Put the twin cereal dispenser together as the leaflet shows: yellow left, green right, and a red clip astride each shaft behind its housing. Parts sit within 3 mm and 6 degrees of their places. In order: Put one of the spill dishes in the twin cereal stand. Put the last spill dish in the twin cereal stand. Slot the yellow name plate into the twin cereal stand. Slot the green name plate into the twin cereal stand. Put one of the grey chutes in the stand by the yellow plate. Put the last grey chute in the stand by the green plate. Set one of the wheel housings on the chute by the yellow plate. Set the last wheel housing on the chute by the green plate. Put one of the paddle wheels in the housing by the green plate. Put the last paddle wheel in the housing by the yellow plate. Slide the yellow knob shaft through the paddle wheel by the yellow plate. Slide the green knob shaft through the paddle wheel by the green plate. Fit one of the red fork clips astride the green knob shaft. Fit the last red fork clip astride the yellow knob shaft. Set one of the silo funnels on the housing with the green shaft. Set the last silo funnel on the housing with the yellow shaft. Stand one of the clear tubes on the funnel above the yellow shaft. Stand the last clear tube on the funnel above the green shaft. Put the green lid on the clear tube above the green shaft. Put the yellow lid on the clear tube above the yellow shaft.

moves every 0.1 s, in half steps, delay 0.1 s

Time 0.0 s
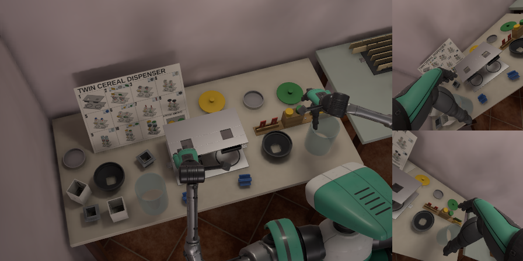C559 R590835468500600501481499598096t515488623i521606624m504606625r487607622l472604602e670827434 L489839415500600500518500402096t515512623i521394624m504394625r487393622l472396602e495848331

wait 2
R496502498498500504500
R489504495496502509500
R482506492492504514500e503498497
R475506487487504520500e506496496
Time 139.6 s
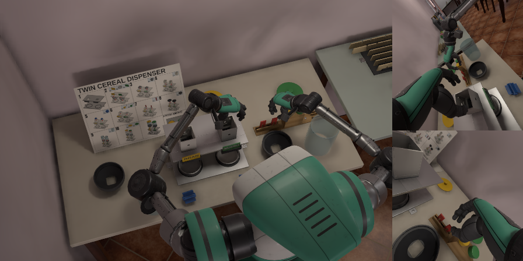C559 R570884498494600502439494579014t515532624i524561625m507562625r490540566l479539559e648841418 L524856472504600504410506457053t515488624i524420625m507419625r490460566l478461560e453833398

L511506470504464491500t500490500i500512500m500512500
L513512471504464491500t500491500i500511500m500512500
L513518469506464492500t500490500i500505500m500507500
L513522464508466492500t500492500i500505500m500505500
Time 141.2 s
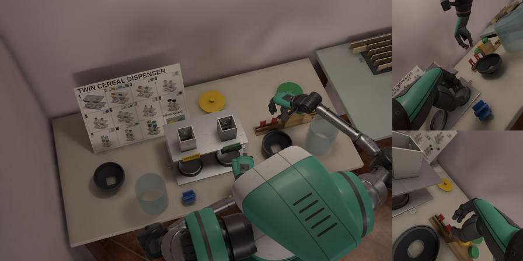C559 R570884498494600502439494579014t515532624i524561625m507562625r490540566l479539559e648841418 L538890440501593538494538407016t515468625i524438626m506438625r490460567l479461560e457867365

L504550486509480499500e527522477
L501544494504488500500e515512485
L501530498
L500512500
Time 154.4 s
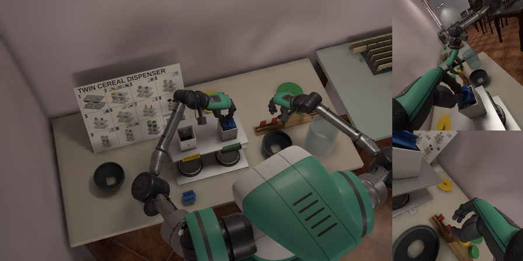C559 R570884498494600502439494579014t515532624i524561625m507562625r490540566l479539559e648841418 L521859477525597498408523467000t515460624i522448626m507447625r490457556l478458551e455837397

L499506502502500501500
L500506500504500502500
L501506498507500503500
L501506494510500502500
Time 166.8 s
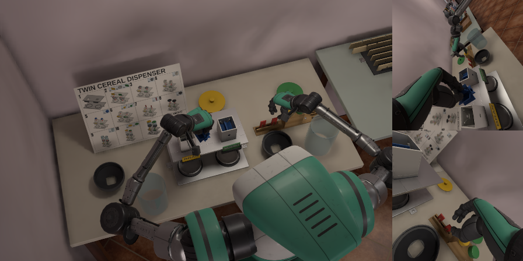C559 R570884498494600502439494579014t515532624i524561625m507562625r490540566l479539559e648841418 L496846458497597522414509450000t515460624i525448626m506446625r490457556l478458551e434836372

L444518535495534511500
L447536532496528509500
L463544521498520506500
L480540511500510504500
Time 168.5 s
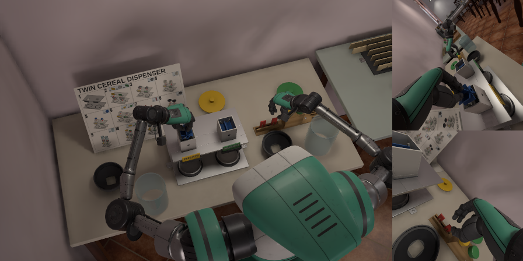C559 R570884498494600502439494579014t515532624i524561625m507562625r490540566l479539559e648841418 L482856466512598516406516469000t515460624i525448626m506446625r490457556l478458551e437838376

L498508499499498493500
L500508500500498496500
L499508502
L498506504
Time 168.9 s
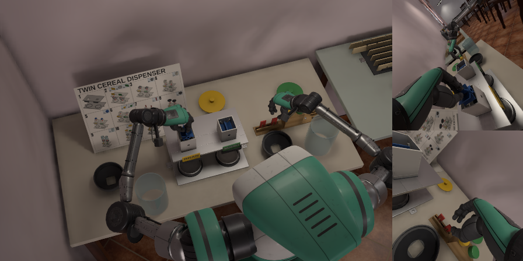C559 R570884498494600502439494579014t515532624i524561625m507562625r490540566l479539559e648841418 L482858466518597515408522466000t516460624i525448626m506447625r490457556l478458551e437840375

L498508504
L499506502504502502500
L501506498506502502500
L502506496510500502500
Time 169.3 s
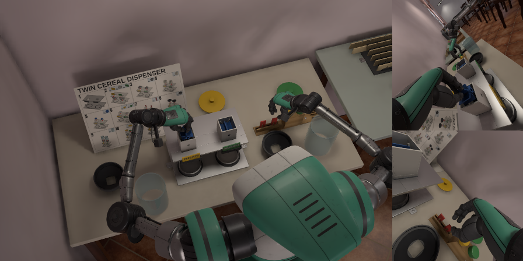C559 R570884498494600502439494579014t515532624i524561625m507562625r490540566l479539559e648841418 L482860467518597516408522467000t516460624i525448626m506447625r490457556l478458551e438840375

L502508494512500503500
L501508492514500504500e487502475
L501508492515500504500
L501510492512500503500
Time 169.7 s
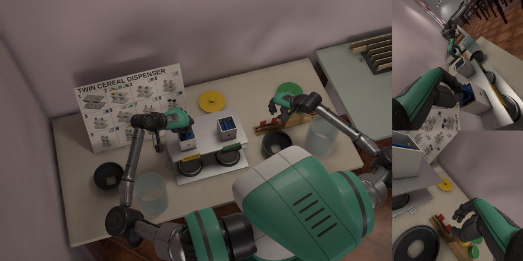C559 R570884498494600502439494579014t515532624i524561625m507562625r490540566l479539559e648841418 L482861466516596524408523469000t516459624i525448626m506447625r490457556l478458551e436841371

L502510496506500501500
L501510498
L500510500
L500512500
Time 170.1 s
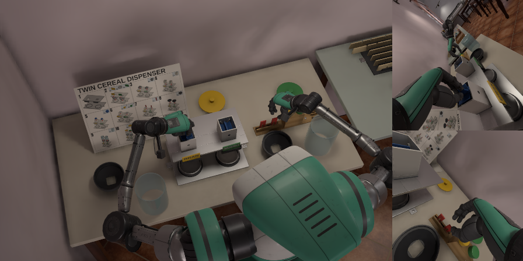C559 R570884498494600502439494579014t515532624i524561625m507562625r490540566l479539559e648841418 L482864465515594529408524470000t516459624i525448626m506447625r490457556l478458551e435842368

L500512500
L500510500
L500510500
L500510500
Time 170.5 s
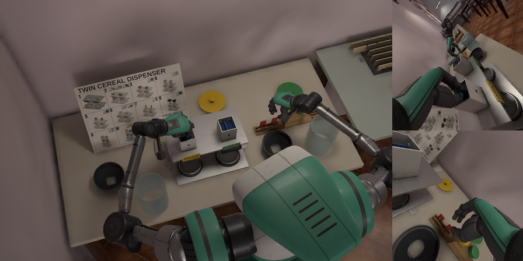C559 R570884498494600502439494579014t515532624i524561625m507562625r490540566l479539559e648841418 L482866465515594529408524470000t516459624i525448626m506447625r490457556l478458551e435843367

L500510500
L501508498
hold
hold
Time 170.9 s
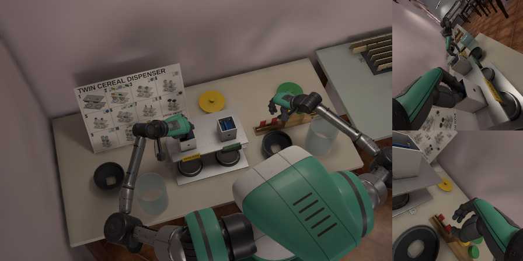C559 R570884498494600502439494579014t515532624i524561625m507562625r490540566l479539559e648841418 L482868465515594529408524470000t516459624i525448626m506447625r490457556l478458551e436844367

R510496507501496498500t500498500i500502500m500502500 Lt504480492m499509496
R520492515499494497500t500493500i500508500m500507500 Lt502491497i498505498m500504498
R531488524498490495500t500487500i500513500m500513500 Lt500501500i500499500m501500500
R539488530498488495500t500487500i500513500m500513500 L500498500i500499500m500499500
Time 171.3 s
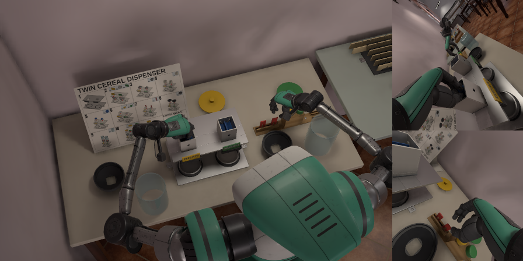C559 R572884500495600502437495577019t515529624i524564625m507564625r490540566l479539559e649840419 L482869465515594529408524470000t516460624i525448626m506446625r490457556l478458551e435844367

R546488535498488495500 L500486500t500501500i500498500m500498500
R548492536498488495500 L500472500t500502500i500498500m499498500
R538510529500492496500 L500464500t500503500i500496500m500496500
R524526519501496498500 L500462500t500505500i500494500m500496500r500502504l500502503
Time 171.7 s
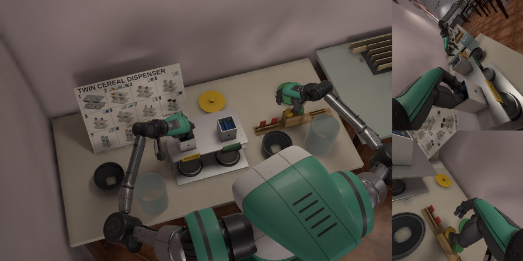C559 R582882507499600500430499571044t515517624i524577625m507577625r490540566l479539559e648838421 L482866465515594529408524470003t515462624i525445626m506444625r490457556l478458551e435843367

R512530507501498498500 L500460500t500503500r500501503l500501503
R506524502 L496456498499498502500t500502500i499498500r500502507l501502505
R502514501 L484450491497488501500r500500504l500501502
L472450484495478502500r500500504l500500502
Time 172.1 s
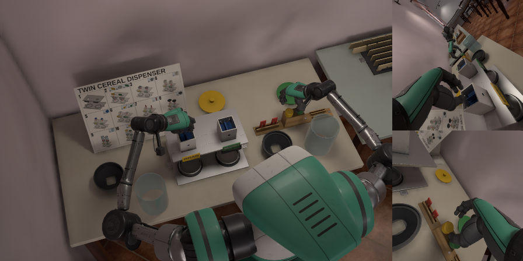C559 R585887509500600500429500570045t515517624i524577625m507577625r490540566l479539559e646839421 L482857465514595529408523470011t515466624i524439626m506440625r490459560l478459554e434840369

L457462477492470503500r500500502l501501503
L448474473490466502500r500500502
L444484474488466502500r500500502l501501503
L442486473488466502500r500500502
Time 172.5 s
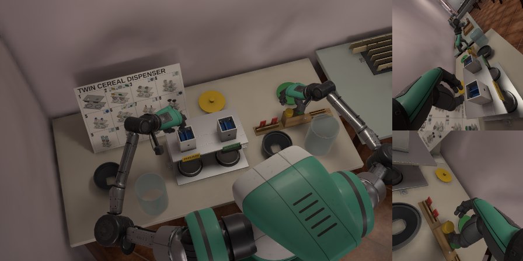C559 R585888509500600500429500570045t515517624i524577625m507577625r490540566l479539559e646840421 L473849461507596526415519450011t515466624i524440626m506440625r490459564l479461558e429835362

L440488472489464500500r500501501
L438488471487464499500e479462452
L439490470487464499500
L438492467487464499500
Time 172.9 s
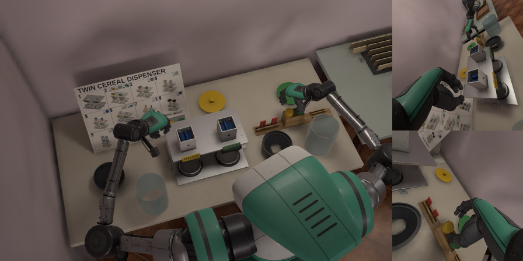C559 R585888509500600500429500570045t515517624i524577625m507577625r490540566l479539559e646840421 L460847455501598519432514428011t515466624i524440626m506440625r490460566l479461559e425829352

L438496467488464497500
L436498466488466497500
L434498465488466497500
L434500465488464497500
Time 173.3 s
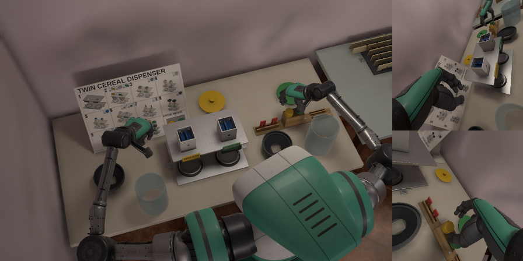C559 R585888509500600500429500570045t515517624i524577625m507577625r490540566l479539559e646840421 L446846447499600510453508412011t515466624i524440626m506440625r490460566l479461559e422821342

L438502467490466498500
L445504470492470499500
L457504477494478499500
L470502485496484500500
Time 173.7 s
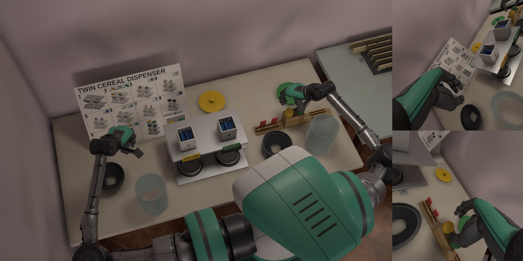C559 R585888509500600500429500570045t515517624i524577625m507577625r490540566l479539559e646840421 L433846440500600502476502403011t515466624i524440626m506440625r490460566l479461559e422812333

L484500491
hold
L500500500
hold
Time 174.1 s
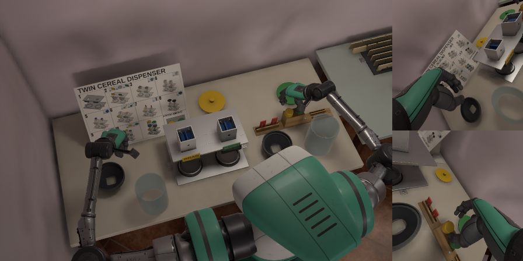C559 R585888509500600500429500570045t515517624i524577625m507577625r490540566l479539559e646840421 L429847438500600500484500401011t515466624i524440626m506440625r490460566l479461559e422808331

R500502500
R500516500
R501530498
R501534498
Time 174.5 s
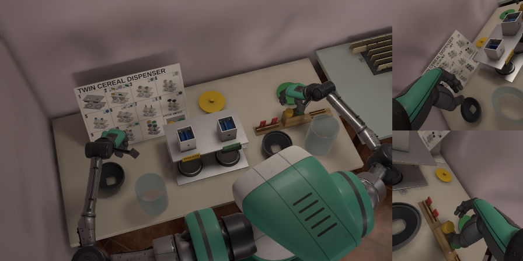C559 R585889509500600500429500570045t515517624i524577625m507577625r490540566l479539559e646840421 L429847438500600500483500401011t515466624i524440626m506440625r490460566l479461559e422809331

R501534498
R501528498
R501520498
R500512500
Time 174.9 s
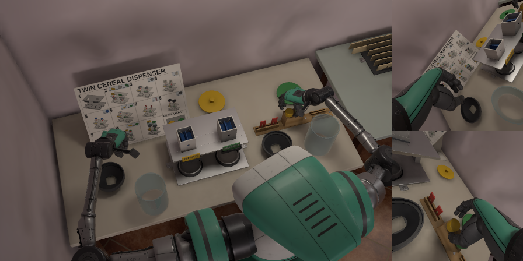C559 R585896509500600500429500570045t515517624i524577625m507577625r490540566l479539559e645842420 L429847438500600500483500401011t515466624i524440626m506440625r490460566l479461559e422809331

R500504500
hold
Rt500504500i500498500m500498500
Rt500509500i500492500m500492500
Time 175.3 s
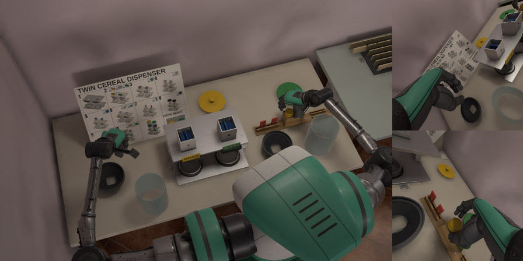C559 R585897509500600500429500570045t515517624i524577625m507577625r490540566l479539559e645843420 L429847438500600500483500401011t515466624i524440626m506440625r490460566l479461559e422809331

Rt500512500i500488500m500489500
Rt500511500i500489500m500489500
Rt500502500i499500500m499499500
Rt501512497i499498499m499496498r500501498l500500498
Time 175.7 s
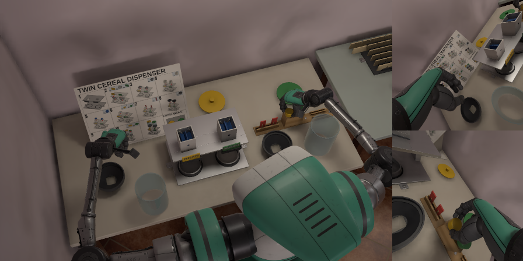C559 R585897509500600500429500570027t515525625i524566626m507568626r490540566l479539559e645843420 L429847438500600500483500401011t515466624i524440626m506440625r490460566l479461559e422809331

Rt502519494i499495498m499493497r500500497
Ri499493498m500492497l501500497
Rt501518494i499490497m500489496r500500497
Rt500517495r500500497l501501498
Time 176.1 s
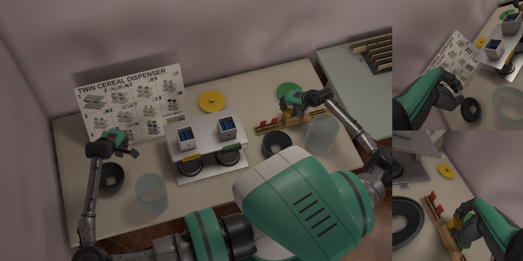C559 R585897509500600500429500570025t516528624i524568625m506569625r490540563l479539557e645843420 L429847438500600500483500401011t515466624i524440626m506440625r490460566l479461559e422809331

Ri499490498r500500497l500500498
Ri499491498r500500497l500500498
hold
R500496500t501518495r500500497l500501498
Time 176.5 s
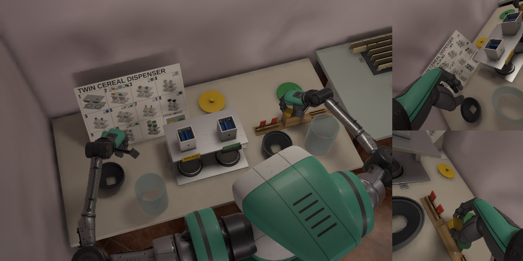C559 R585897509500600500429500570025t515527624i524567625m506569625r491540560l479540554e645843420 L429847438500600500483500401011t515466624i524440626m506440625r490460566l479461559e422809331

R500480500
R500462500
R502450501r499501499l500501498
R500444500
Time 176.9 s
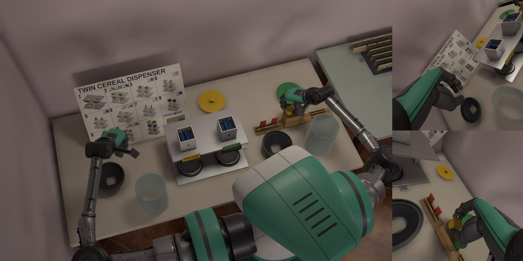C559 R585892509500600500429500570025t515527624i524567625m506569625r491540558l479541553e646842420 L429847438500600500483500401011t515466624i524440626m506440625r490460566l479461559e422809331

R500442500
R500444500r500502499
R498444499
R493442495500496500500
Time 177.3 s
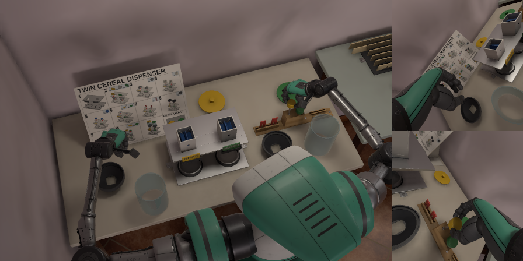C559 R585880509500600500429500570025t515527624i524567625m506569625r490542557l478541551e647838421 L429847438500600500483500401011t515466624i524440626m506440625r490460566l479461559e422809331

R477438482507490494500
R456436466515486489500e510478502
R440444452522482485500t501520494m500489496
R432452445524480484500t501522493i498489497m500487496
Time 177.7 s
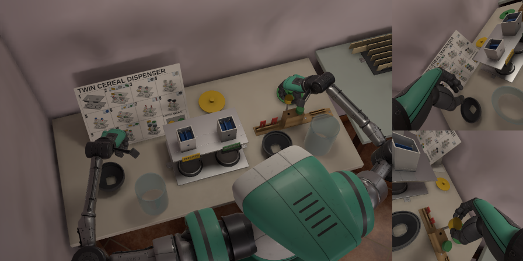C559 R579867504505599509424499564025t515527624i524567625m506569625r490542556l478541551e649834422 L429847438500600500483500401011t515466624i524440626m506440625r490460566l479461559e422809331

R429458441527478483500t500518495i498491498m500489497r500501499
R429460443528478486500t501521493i498490497m499488496
R429464443530480487500t501518495i499492498m499489496
R427464442530480487500
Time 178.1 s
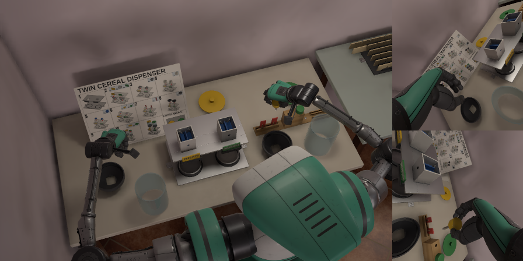C559 R564858493514594530414496551025t514527624i524566625m506569625r490543556l478541551e648833423 L429847438500600500483500401011t515466624i524440626m506440625r490460566l479461559e422809331

R428466441529480488500
R428468441531480489500
R428474439531480489500
R429478437532480492500
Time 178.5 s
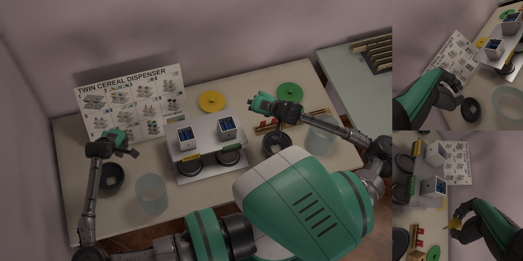C559 R549851481516583553407494537025t514527624i524566625m506569625r490543556l478541551e643835426 L429847438500600500483500401011t515466624i524440626m506440625r490460566l479461559e422809331

R432486436531482494500
R431492433533482495500
R431498433533480495500e452522514
R431506431533480495500e451524512
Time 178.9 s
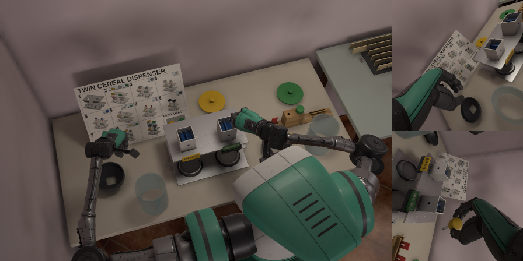C559 R533847468511567573403492522025t514527624i524566625m506569625r490543556l478541551e634840430 L429847438500600500483500401011t515466624i524440626m506440625r490460566l479461559e422809331

R432514430534480497500e450532505
R433520428532482501500e450538496
R435528429534482502500e452538490
R436534431533480503500e456538486
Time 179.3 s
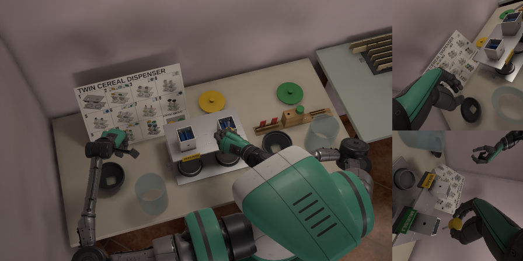C559 R518850453501547588401490506025t514527624i524566625m506569625r490543556l478541551e623847431 L429847438500600500483500401011t515466624i524440626m506440625r490460566l479461559e422809331

R438544432533480503500t501520494i498491498e461538483
R441552435533480505500t501519495i498492498m500489496e463536480
R443558441532480507500e468534478
R444566448532480507500t502520494i499491497e470532478
